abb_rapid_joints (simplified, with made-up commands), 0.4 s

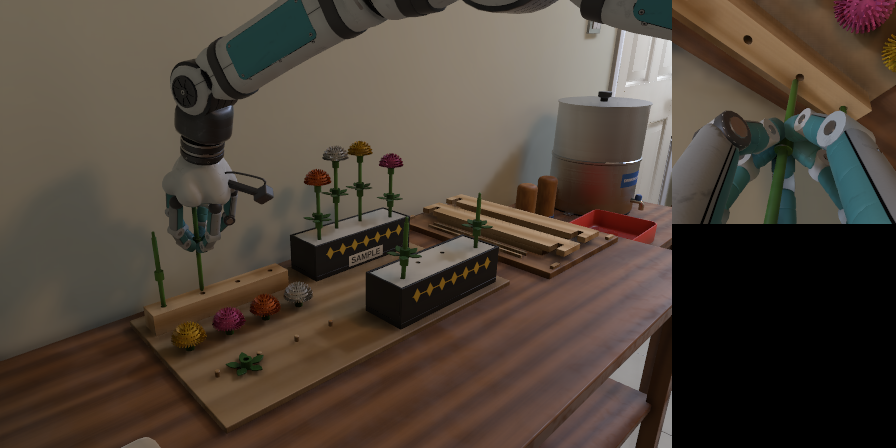R joints 3 65 49 -7 49 -52, 858 -62 139, 30 -10 -95, 59 80 10, 8, tips 0 -11 146, 12 -4 146, 7 11 147, -7 9 147, -11 -3 146. Torso joints 702. Base. Camera 278 477 441, 49 -80 -34, -86 -51 -2
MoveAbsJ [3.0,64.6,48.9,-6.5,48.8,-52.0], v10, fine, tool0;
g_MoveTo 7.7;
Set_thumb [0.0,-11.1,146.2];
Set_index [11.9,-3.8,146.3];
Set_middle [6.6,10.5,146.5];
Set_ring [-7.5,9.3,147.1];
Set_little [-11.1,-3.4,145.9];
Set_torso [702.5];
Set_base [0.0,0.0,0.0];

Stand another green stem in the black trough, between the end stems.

MoveAbsJ [6.6,52.4,65.0,-5.9,45.8,-54.1], v300, fine, tool0;
g_MoveTo 0.0;
Set_thumb [0.0,4.6,136.0];
Set_index [-10.0,3.4,130.6];
Set_middle [-6.5,-9.2,130.7];
Set_ring [7.3,-10.6,130.6];
Set_little [9.6,3.2,131.1];
Set_base [0.0,-0.1,0.0];
